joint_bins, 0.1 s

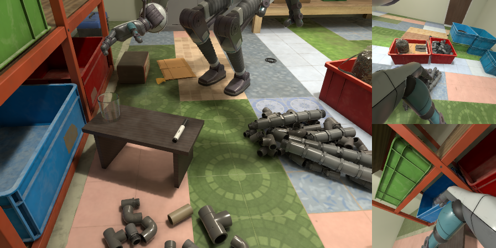R joints 47 26 -37 123 -30 -49 145, 735 -23 442, 68 71 -19, 67 -71 -22, 119, tips 21 -14 152, 30 130 154, 6 130 155. L joints 20 112 7 141 72 -97 -132, 531 504 588, 50 40 -77, 83 -48 29, 108, tips 21 14 152, 27 -130 153, 6 -100 150. Torso joints 53. Camera 1342 839 783, -62 -54 -58, -66 75 0

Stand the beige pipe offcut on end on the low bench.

128 128 128 128 128 128 128 255 128 128 128 128 128 128 128 128 128 128 128 128 128 128 128 128 180 128 128 128 128 128 128 129 130 120 128
